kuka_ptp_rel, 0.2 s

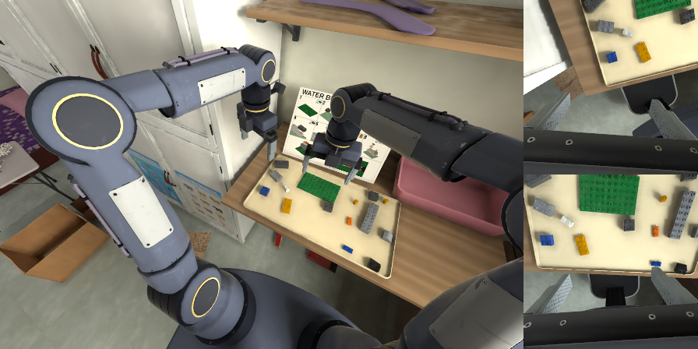R joints -31 32 5 82 -20 79 42, 447 -10 1076, 0 0 -100, 0 -100 0, 110. L joints -3 16 13 86 -23 84 -8, 448 203 1115, 0 0 -100, -47 -88 0, 110. Torso joints 511. Base. Camera 43 29 1519, 59 23 -78, 37 -93 0

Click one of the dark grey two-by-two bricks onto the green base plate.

R: PTP_REL {A1 2.23, A2 1.52, A3 -0.86, A4 2.97, A5 -0.75, A6 -5.15, A7 -1.24}
R: GRIP(70.0)
L: PTP_REL {A1 -0.03, A2 0.88, A3 -3.43, A4 3.52, A5 0.14, A6 -5.48, A7 15.98}
L: GRIP(70.0)
